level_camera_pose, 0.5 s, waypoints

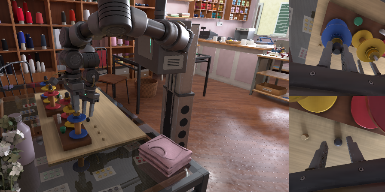R -291 487 973, -10 98 -18, -86 0 51, 41. L -283 362 783, 0 100 0, -62 0 79, 20. Base. Camera 548, 1 36 93, 100 -4 0
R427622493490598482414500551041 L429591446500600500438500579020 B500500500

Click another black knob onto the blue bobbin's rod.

L429596446500600500438500579000
